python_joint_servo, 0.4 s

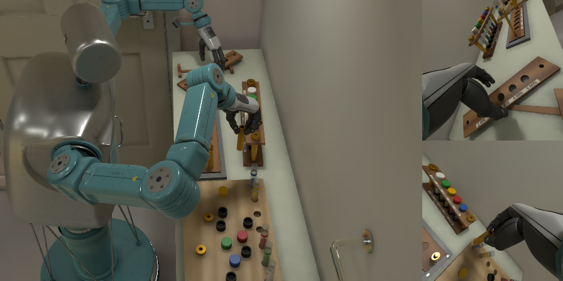R joints 130 36 -86 109 84 -85 64, 523 -102 215, -1 0 -100, 98 19 -1, 9, tips 15 35 124, 21 61 126, 4 56 124. L joints 108 86 -92 97 117 -66 -47, 483 423 48, -1 0 -100, -61 80 0, 68, tips 15 -5 124, 21 -88 126, 5 -88 125. Torso joints 191. Base. Camera 367 -965 1066, 6 70 -72, 100 -8 0
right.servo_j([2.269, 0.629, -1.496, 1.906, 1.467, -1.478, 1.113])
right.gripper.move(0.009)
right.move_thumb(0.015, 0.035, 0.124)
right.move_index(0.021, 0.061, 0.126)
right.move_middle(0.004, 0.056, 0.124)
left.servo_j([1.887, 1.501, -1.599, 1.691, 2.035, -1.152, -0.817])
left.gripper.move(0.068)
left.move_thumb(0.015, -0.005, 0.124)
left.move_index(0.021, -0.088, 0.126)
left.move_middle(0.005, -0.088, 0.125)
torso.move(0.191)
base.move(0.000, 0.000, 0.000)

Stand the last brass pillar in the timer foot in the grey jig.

right.servo_j([2.303, 0.344, -1.502, 1.824, 1.463, -1.503, 1.317])
right.gripper.move(0.000)
right.move_thumb(0.018, 0.050, 0.118)
right.move_index(0.020, 0.046, 0.121)
right.move_middle(0.004, 0.055, 0.123)
left.servo_j([1.886, 1.501, -1.600, 1.690, 2.037, -1.151, -0.818])
left.gripper.move(0.067)
left.move_thumb(0.015, -0.006, 0.124)
left.move_index(0.021, -0.088, 0.125)
